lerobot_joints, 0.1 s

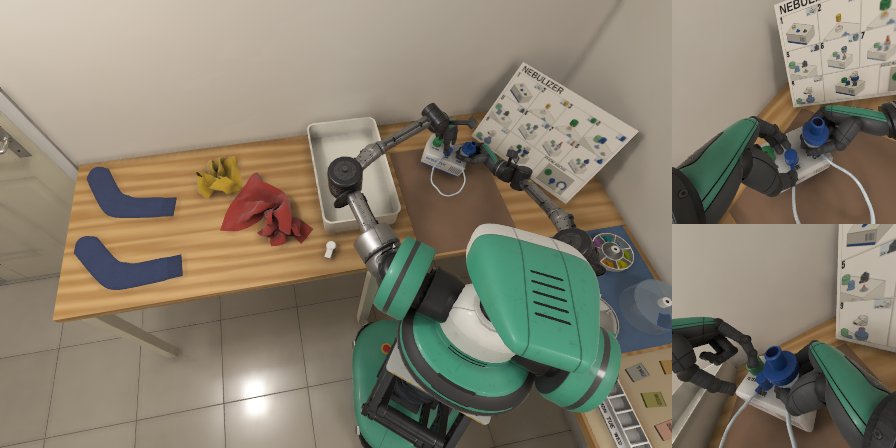R joints 100 -10 -136 35 47 31 149, 646 221 946, -27 89 -37, 96 29 0, 0, tips 17 40 121, 18 56 122, 6 45 62, -10 43 55, -22 42 51. L joints 105 59 -90 88 86 -60 42, 623 263 995, -5 -30 -95, -99 -9 7, 32, tips 15 -24 124, 23 -70 125, 6 -70 125, -10 -40 66, -22 -39 60. Torso joints 219. Base. Camera -311 203 1997, 42 22 -88, 48 -88 1
{"right_j1.pos": 99.9, "right_j2.pos": -9.8, "right_j3.pos": -135.9, "right_j4.pos": 35.4, "right_j5.pos": 46.7, "right_j6.pos": 30.7, "right_j7.pos": 149.2, "right_grip.pos": 0, "right_thumb_x.pos": 16.8, "right_thumb_y.pos": 39.8, "right_thumb_z.pos": 120.9, "right_index_x.pos": 17.5, "right_index_y.pos": 56.3, "right_index_z.pos": 122.4, "right_middle_x.pos": 6.4, "right_middle_y.pos": 44.9, "right_middle_z.pos": 62.3, "right_ring_x.pos": -10.2, "right_ring_y.pos": 42.6, "right_ring_z.pos": 55.1, "right_little_x.pos": -21.9, "right_little_y.pos": 41.7, "right_little_z.pos": 50.7, "left_j1.pos": 105.0, "left_j2.pos": 59.4, "left_j3.pos": -90.3, "left_j4.pos": 88.2, "left_j5.pos": 85.7, "left_j6.pos": -59.5, "left_j7.pos": 41.9, "left_grip.pos": 33, "left_thumb_x.pos": 14.9, "left_thumb_y.pos": -23.7, "left_thumb_z.pos": 124.5, "left_index_x.pos": 23.4, "left_index_y.pos": -70.3, "left_index_z.pos": 125.4, "left_middle_x.pos": 6.3, "left_middle_y.pos": -70.5, "left_middle_z.pos": 125.4, "left_ring_x.pos": -9.9, "left_ring_y.pos": -40.3, "left_ring_z.pos": 66.2, "left_little_x.pos": -21.5, "left_little_y.pos": -38.9, "left_little_z.pos": 59.8, "t1.pos": 219.3, "forward.pos": 0.0, "left.pos": 0.0, "turn_left.pos": 0.0}

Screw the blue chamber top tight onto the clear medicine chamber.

{"right_j1.pos": 99.6, "right_j2.pos": -9.1, "right_j3.pos": -136.0, "right_j4.pos": 35.8, "right_j5.pos": 46.6, "right_j6.pos": 30.7, "right_j7.pos": 149.0, "right_grip.pos": 0, "right_thumb_x.pos": 18.7, "right_thumb_y.pos": 65.8, "right_thumb_z.pos": 107.9, "right_index_x.pos": 22.9, "right_index_y.pos": 25.3, "right_index_z.pos": 104.0, "right_middle_x.pos": 6.5, "right_middle_y.pos": 44.9, "right_middle_z.pos": 63.1, "right_ring_x.pos": -10.4, "right_ring_y.pos": 42.9, "right_ring_z.pos": 55.3, "right_little_x.pos": -21.3, "right_little_y.pos": 41.2, "right_little_z.pos": 51.6, "left_j1.pos": 105.1, "left_j2.pos": 59.1, "left_j3.pos": -90.3, "left_j4.pos": 88.1, "left_j5.pos": 85.6, "left_j6.pos": -59.6, "left_j7.pos": 42.1, "left_grip.pos": 33, "left_thumb_x.pos": 15.0, "left_thumb_y.pos": -23.5, "left_thumb_z.pos": 124.5, "left_index_x.pos": 23.6, "left_index_y.pos": -69.7, "left_index_z.pos": 125.6, "left_middle_x.pos": 6.5, "left_middle_y.pos": -70.4, "left_middle_z.pos": 125.7, "left_ring_x.pos": -9.9, "left_ring_y.pos": -40.3, "left_ring_z.pos": 66.9, "left_little_x.pos": -21.3, "left_little_y.pos": -38.8, "left_little_z.pos": 60.2, "t1.pos": 219.0, "forward.pos": 0.0, "left.pos": -0.1, "turn_left.pos": 0.0}
